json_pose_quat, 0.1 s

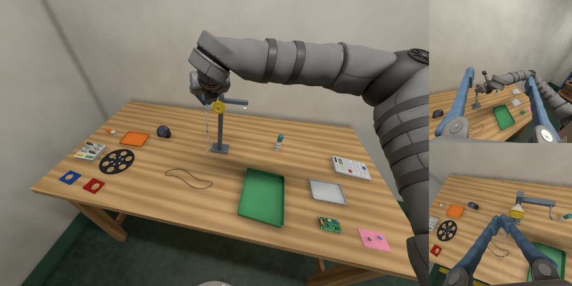R 619 -12 345, 68 6 -73, 9 -100 0, 0. L 334 118 668, 66 -74 -7, -75 -67 2, 124. Camera 102 -5 631, 72 -5 -69, -6 -100 0
{"right": {"position": [0.619, -0.012, 0.345], "rotation": [0.016, -0.928, -0.040, -0.369], "gripper": 0.000}, "left": {"position": [0.334, 0.118, 0.668], "rotation": [0.286, 0.671, -0.291, 0.619], "gripper": 0.124}}

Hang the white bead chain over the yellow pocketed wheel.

{"right": {"position": [0.630, -0.015, 0.343], "rotation": [0.014, -0.929, -0.037, -0.369]}}
